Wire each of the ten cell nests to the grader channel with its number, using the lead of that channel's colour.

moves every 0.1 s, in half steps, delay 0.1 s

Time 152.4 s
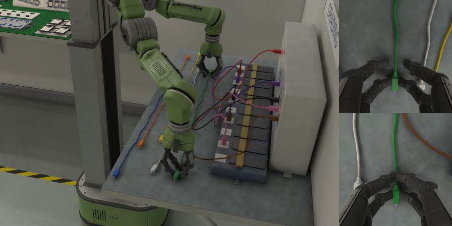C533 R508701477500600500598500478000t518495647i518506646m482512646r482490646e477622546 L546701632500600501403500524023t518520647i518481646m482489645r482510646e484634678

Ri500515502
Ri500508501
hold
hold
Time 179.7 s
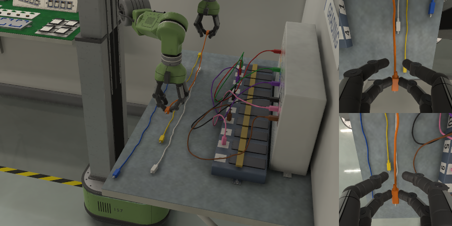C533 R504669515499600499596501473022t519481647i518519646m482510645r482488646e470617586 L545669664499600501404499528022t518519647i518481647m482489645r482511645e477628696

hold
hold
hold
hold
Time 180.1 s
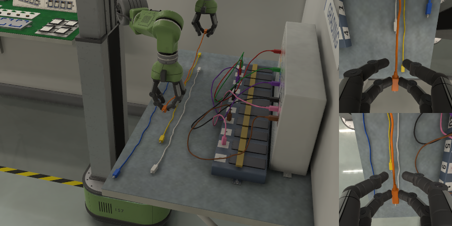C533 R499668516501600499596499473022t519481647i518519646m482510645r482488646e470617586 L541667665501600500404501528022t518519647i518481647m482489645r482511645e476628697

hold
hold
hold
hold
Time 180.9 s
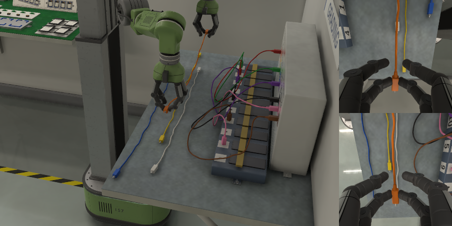C533 R501668516500600499596500473022t519481647i518519646m482510645r482488646e470617586 L543668664500600501404500528022t518519647i518481647m482489645r482511645e477628696

hold
hold
hold
R503498505 L501498497
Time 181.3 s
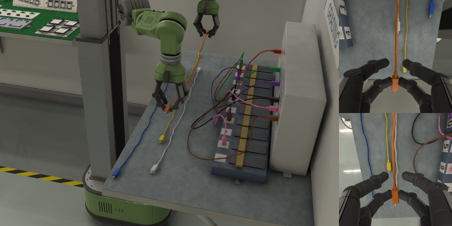C533 R502668516500600499596500473022t519481647i518519646m482510645r482488646e470617585 L543668664500600501404500528022t518519647i518481647m482489645r482511645e477628696

R514498508 L507498492
R528498509e502500499 L519500485e522492490
R544500509 L532500479
R563500510 L548500475
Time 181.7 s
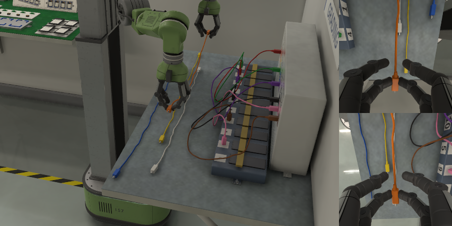C533 R504668517500600499596500473022t519481647i518519646m482510645r482488646e471617585 L545668662500600501404500528022t518519647i518481647m482489645r482511645e479628695

R576500512 L559500471
R584498510 L567498469
R589498507 L570496469
R591496506 L571494471
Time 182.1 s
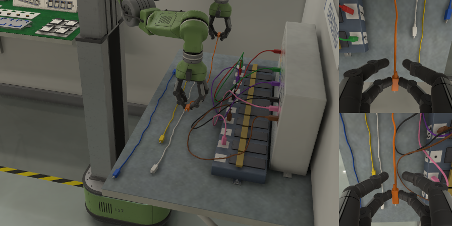C533 R520668519499600499596500473022t519481647i518519646m482510645r482488646e476616581 L557668656500600501404500528022t518519647i518481647m482489645r482511645e492627689

R588494505498498497500 L571492471
R587492503493504492500 L571488471498504497500
R584492503486514487500 L570484474497508495500
R578492504479524480500 L564482475497514495500
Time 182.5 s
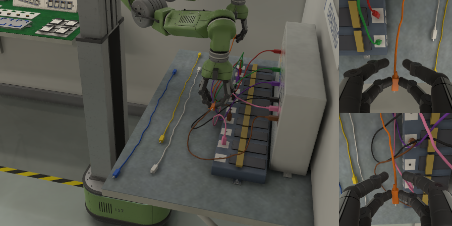C533 R540668520501600497596498472022t519481647i518519646m482510645r482488646e485614576 L573667649500600501404500529022t518519647i518481647m482489645r482511645e507625682

R570492506476534474500 L558482476498518497500
R555494512478538469500 L544482477498520497500
R541498520478538466500 L532486479498522497500
R534500527478538462500 L520488479497524495500
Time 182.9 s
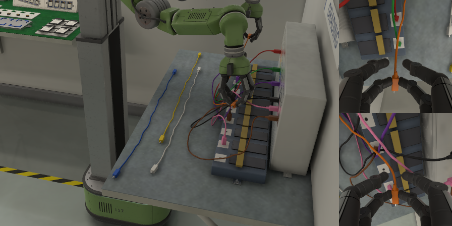C533 R556667521515597480586478453022t519481647i518519646m482510645r482488646e486616579 L586664644502600499409502541022t518519647i518481647m482489645r482511645e518622676

R529502534482536460500 L514490476497526495500
R523504544485532458500 L506490474498530497500
R519506554488528454500 L499490470500532496500
R513510564492524449500 L496492468499534494500
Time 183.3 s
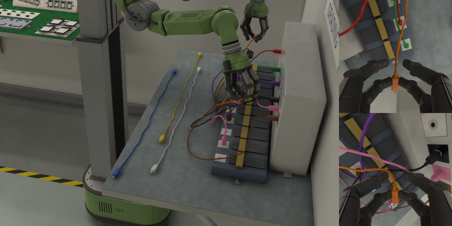C533 R564667527533586462560449438022t519481647i518519646m482510645r482488646e476622589 L590662639504600497419505558022t518519647i518481647m482489645r482511645e522621674

R510512570495518447500 L489494465497536495500
R509512573500512447500 L486494464498538497500
R509512576503508445500 L485492462500538496500
R509514573508502445500 L485492462500538496500
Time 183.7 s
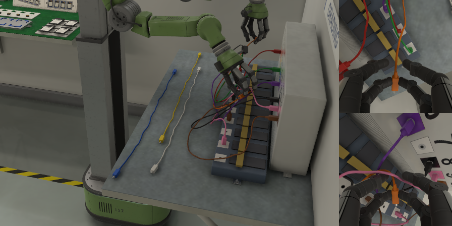C533 R567669541556568453528431433022t519481647i518519646m482510645r482488646e459626597 L589660631507600495437508578022t518519647i518481647m482489645r482511645e522622671

R509514573513496446500 L485494462498538497500
R511514572519492448500 L486494464498538497500
R511512572521488449500 L489494465500536496500
R507512569525486451500 L490494466500536496500
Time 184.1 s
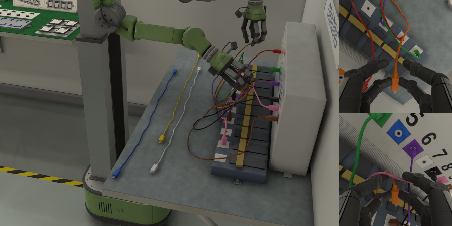C533 R570671556579546458501432426021t518483646i518519646m482510645r482488646e446628598 L586659622508599493462510592022t518519647i518481647m482489645r482511645e521622668

R503512563528484456500 L491498468501534497500
R503508549523486468500 L494498478502524499500
R499506535515488482500 L499498489500514500500
R497506531511490487500 L501500497500510500500
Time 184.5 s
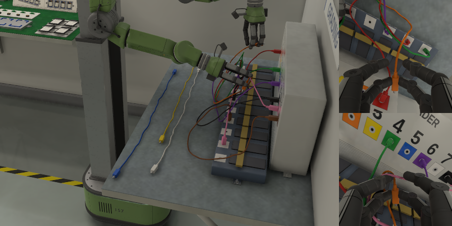C533 R571673567593526473489449414015t518491644i518522647m482510645r482489646e441633599 L585659614508599492485509598022t518519647i518481647m482489645r482511645e522621665

R495504532509492488500e495506503 L500500500500510500500e508504491
R497502539510490490500e492516502 L500498500500510500500e505502493
R497502539511492487500e497510502 L499498498500510500500e507498489
R491502542519488480500e500502504 L501500490501518502500
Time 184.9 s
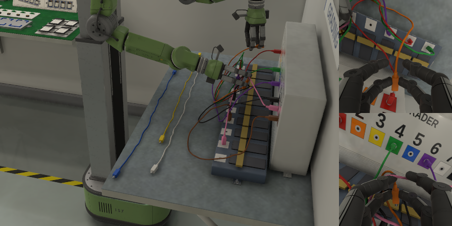C533 R571674570596521480490459409013t517497642i518526647m482510645r482489646e440635600 L585659612507599492493508599022t518519647i518481647m482489645r482511645e523622664

R485506550530484472500e502498508 L506504483504526502500
R478512559535480473500e505500509 L511508480506528506500
R473514566537476477500e505502509 L515510478508528509500
R501496518497500499500 L497494523496496498500 B500500500
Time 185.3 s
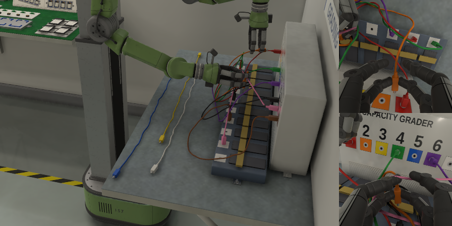C533 R569675574599507492493482402013t516504639i518533648m482515647r482494645e441636601 L586661606504600495509504599022t518519647i518481647m482489645r482511645e527619659

L488488539
hold
R491500524497500502500
hold
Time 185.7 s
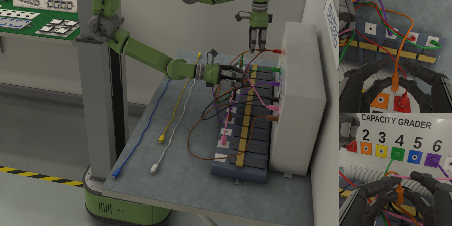C533 R570673574599506491492483402015t517503639i518534648m482519648r482498644e441636602 L586660608505600494508506600022t518519647i518481647m482489645r482511645e526620660

hold
hold
hold
hold
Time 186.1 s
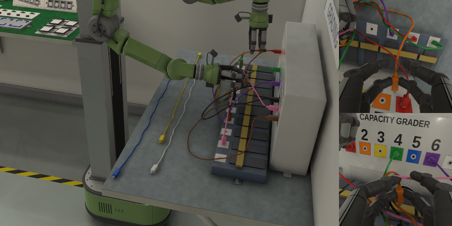C533 R570674573599507491492484402015t517503640i518534648m482519648r482497644e441636602 L586660607505600495508505600022t518519647i518481647m482489645r482511645e526620660

hold
hold
hold
L499498510
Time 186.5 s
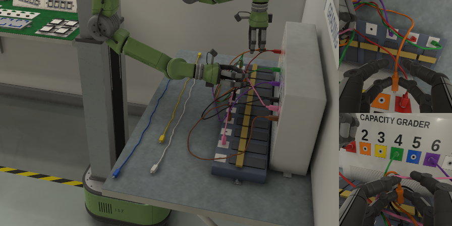C533 R570674573599507491492484402015t517503640i518534648m482519648r482497644e441636602 L586660607505600494508505600022t518519647i518481647m482489645r482511645e526620660

hold
hold
hold
hold
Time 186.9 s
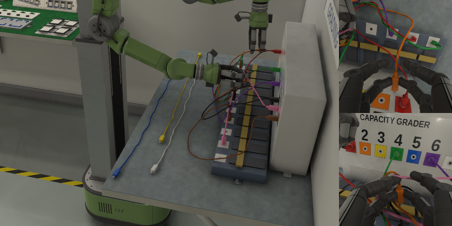C533 R570674573599507491492484402015t517503640i518533648m482519648r482497644e441636602 L586660607505600494508505600022t518519647i518481647m482489645r482511645e526620660

hold
hold
hold
hold
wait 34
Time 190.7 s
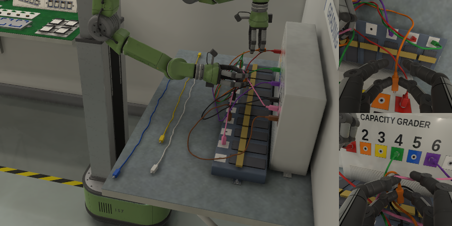C533 R570674573599507491492484402015t517502640i518533648m482519648r482498644e441636602 L586660607505600494508505600022t518519647i518481647m482489645r482511645e526620660

hold
hold
hold
hold
hold
hold
hold
hold
hold
R494502522
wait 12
R489500513
R482500501
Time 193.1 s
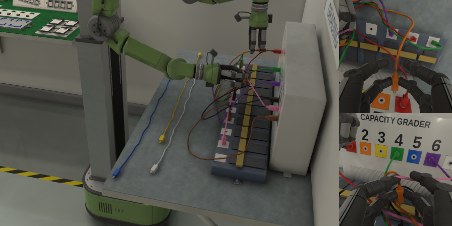C533 R570674573599507491493484402015t517502640i518533648m482519648r482497644e441636602 L586660607505600494508505600022t518519647i518481647m482489645r482511645e526620660

R477500488
R472498475
R470498464
R472500459
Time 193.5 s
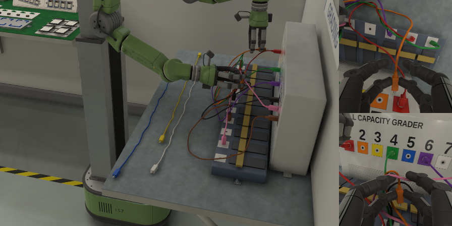C533 R566673569599507492494483402017t518492644i518525647m482518648r482497644e442635606 L586660609505600494507506600022t518519647i518481647m482489645r482511645e526620660

R473498453
R476496454
R482498464
R488500479
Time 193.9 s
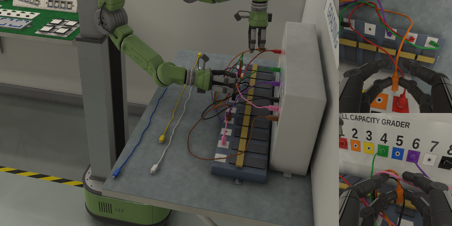C533 R561673560599507492494482402022t519482647i518520646m482518648r482497644e447635611 L586660608505600494508506600022t518519647i518481647m482489645r482511645e526619660

R494498490
hold
hold
hold
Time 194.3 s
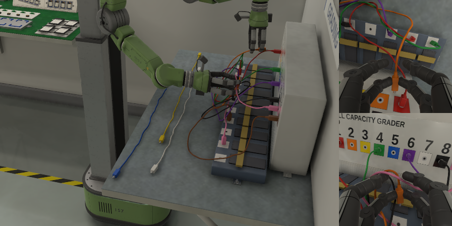C533 R560673558599507492493482402022t519482647i518520646m482518648r482497644e448635612 L586660608505600494508506600022t518519647i518481647m482489645r482511645e526619659

hold
hold
hold
R498496501
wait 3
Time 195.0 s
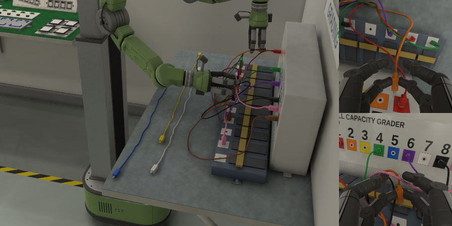C533 R560673557599507492493482402022t519482647i518520646m482518648r482497644e448635612 L586660608505600494508506600022t518519647i518481647m482489645r482511645e526619659

hold
hold
hold
hold
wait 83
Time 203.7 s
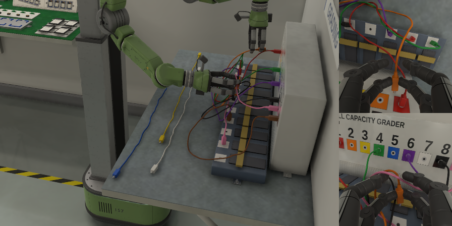C533 R560673557599507492493482402022t519482647i518520646m482518648r482497644e448635612 L586660608505600494508506600022t518519647i518481647m482489645r482511645e526619659

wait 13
L503502494502504503500
L510506485506510506500
L517510477508516509500
L519512473508518509500
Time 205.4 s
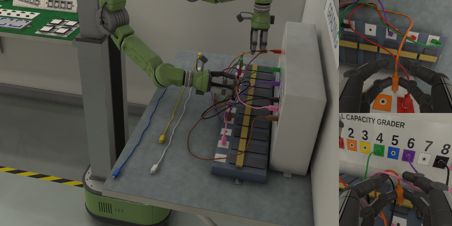C533 R560673558599507492493482402022t519482647i518520646m482518648r482497644e448635612 L588661606501600497512503599022t518519647i518481647m482489645r482511645e529618657

L515508478507516508500
L506504487505510504500
L500500496
R498498504 L498498501500502500500
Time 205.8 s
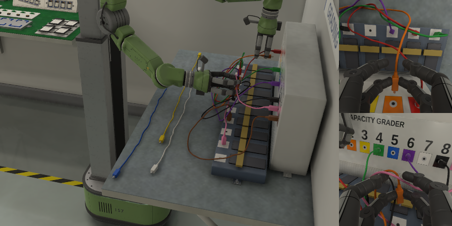C533 R560673557599507492493482402022t519482647i518520646m482518648r482497644e448635612 L591663602496600502522499598022t518519647i518481647m482489645r482511645e535611651

hold
hold
L498500501
hold
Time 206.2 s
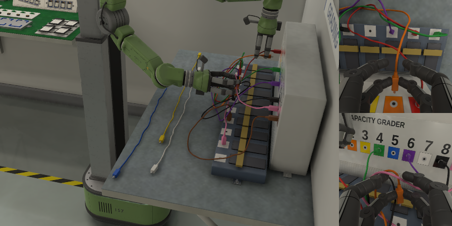C533 R560673558599507492493482402022t519482647i518520646m482518648r482497644e448635612 L591663602496600502523499597022t518519647i518481647m482489645r482511645e535611651

hold
hold
L507498501499500498500
L517498497
L523498496
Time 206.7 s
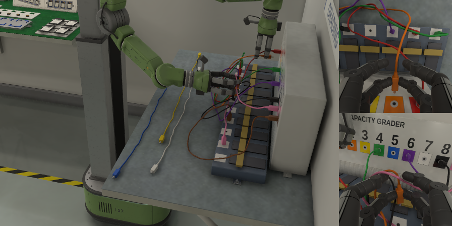C533 R560673558599507492493482402022t519482647i518520646m482518648r482497644e448635612 L591664601496600501523500597022t518519647i518481647m482489645r482511645e536611650

L523498496497500499500
L520498495
L515498498
L511496499
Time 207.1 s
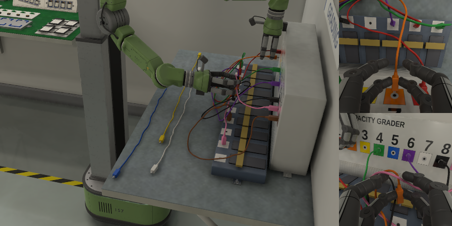C533 R560673557599507492493482402022t519482647i518520646m482518648r482497644e448635612 L596664600496600500522501597022t518519647i518481647m482489645r482511645e539608649

L509496500
L511496499
L515496498
L519496496
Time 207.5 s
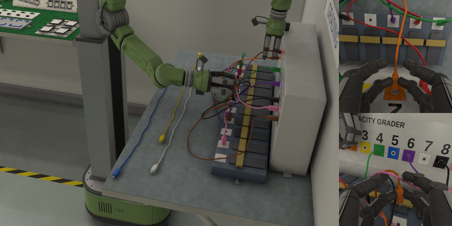C533 R560673558599507492493482402022t519482647i518520646m482518648r482497644e448635612 L598663600496600500523500597022t518519647i518481647m482489645r482511645e541606648

L522494494
L521498497
hold
L519500496
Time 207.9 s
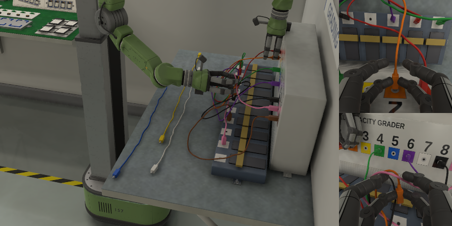C533 R559672558599507492493482402022t519482647i518520646m482518648r482497644e448635612 L599663599496600501523500597022t518519647i518481647m482489645r482511645e543603647

L517500497
L509500500
L503498501
L501498502
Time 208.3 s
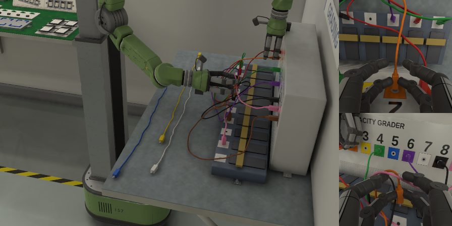C533 R559672558599507492493482402022t519482647i518520646m482518648r482497644e448635612 L599663599496600500523500597022t518519647i518481647m482489645r482511645e542604647

hold
hold
hold
hold
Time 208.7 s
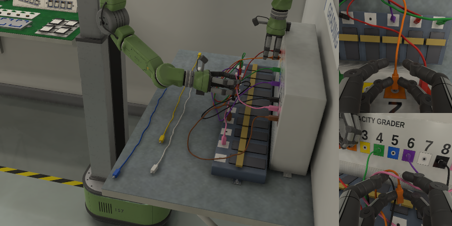C533 R560673557599507492493482402022t519482647i518520646m482518648r482497644e448635612 L599663599496600500523501597022t518519647i518481647m482489645r482511645e541605648

hold
hold
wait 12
L505496501500502500500
L509494500502502499500
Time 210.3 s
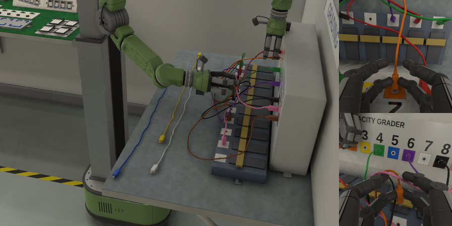C533 R560673558599507492493482402022t519482647i518520646m482518648r482497644e448635612 L599663599496600500523500597022t518519647i518481647m482489645r482511645e541605648

L508494498510500497500
L509494495518500492500
L508494493523500492500
L509494492521500493500
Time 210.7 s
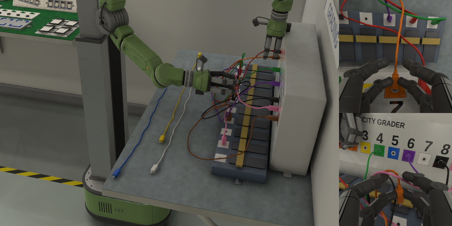C533 R560673558599507492493482402022t519482647i518520646m482518648r482497644e448635612 L599663599498599510524491597022t518519647i518481647m482489645r482511645e542602645

L511494496505500497500
L512492500485500502500
L514492504474500503500
L514494504477500504500
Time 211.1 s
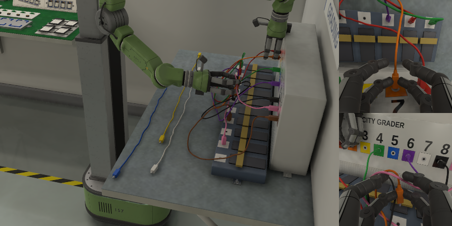C533 R560673557599507492493482402022t519482647i518520646m482518648r482497644e448635612 L599662599498599510524491597022t518519647i518481647m482489645r482511645e543600643

L512494500494500501500
L510494497513500495500
L508496493523500492500
L507496492521500493500
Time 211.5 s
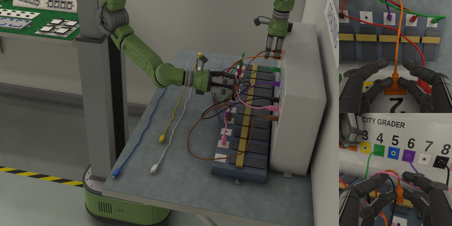C533 R560673558599507492493482402022t519482647i518520646m482518648r482497644e448635612 L600662599498599510524490597022t518519647i518481647m482489645r482511645e543601644

L510496497502498496500
L512494500485500502500
L514494504477500504500
L514494504475500505500
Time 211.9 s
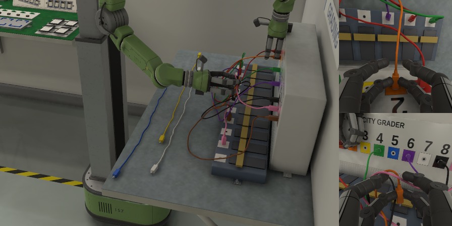C533 R560673558599507492493482402022t519482647i518520646m482518648r482497644e448635612 L600662599498600510524491597022t518519647i518481647m482490645r482511645e543599643

L514494501
L515496498494498501500
hold
L515498498
